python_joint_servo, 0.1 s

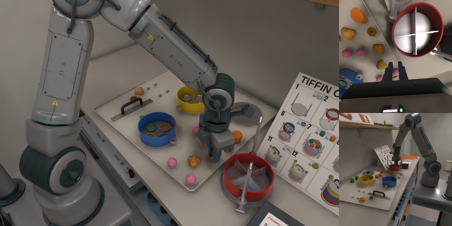R joints -22 25 -55 123 30 45 -33, 430 -162 96, 1 0 -100, -31 -95 0, 14. Torso joints 515. Base. Camera 55 -482 668, 45 62 -64, 79 -62 -5
arm.servo_j([-0.387, 0.444, -0.955, 2.139, 0.515, 0.794, -0.577])
arm.gripper.move(0.014)
torso.move(0.515)
base.move(0.000, 0.000, 0.000)

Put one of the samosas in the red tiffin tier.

arm.servo_j([-0.502, 0.424, -0.952, 2.231, 0.532, 0.726, -0.451])
arm.gripper.move(0.049)
